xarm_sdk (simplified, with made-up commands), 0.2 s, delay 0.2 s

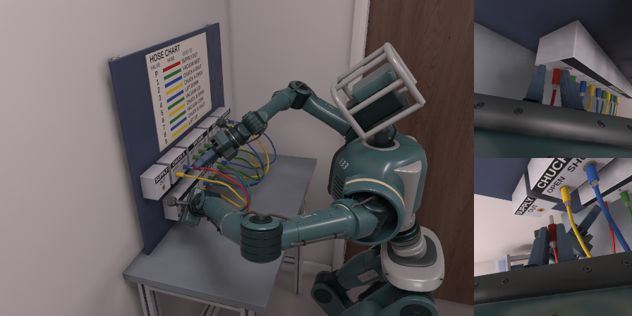R 542 138 1086, 68 51 -53, 0 -72 -69, 13. L 607 159 919, 68 -46 -57, -2 -79 61, 22. Base. Camera 69 1068 1618, 32 -84 -44, -94 -33 -5
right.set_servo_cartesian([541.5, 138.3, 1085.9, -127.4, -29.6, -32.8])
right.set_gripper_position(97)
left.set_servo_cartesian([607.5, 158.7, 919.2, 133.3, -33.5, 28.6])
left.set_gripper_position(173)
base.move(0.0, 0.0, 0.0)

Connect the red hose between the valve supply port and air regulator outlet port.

right.set_servo_cartesian([557.5, 216.7, 1061.9, -127.0, -29.6, -33.0])
right.set_gripper_position(54)
left.set_servo_cartesian([604.3, 240.7, 909.3, 133.3, -33.4, 28.6])
base.move(0.1, 0.0, 0.0)
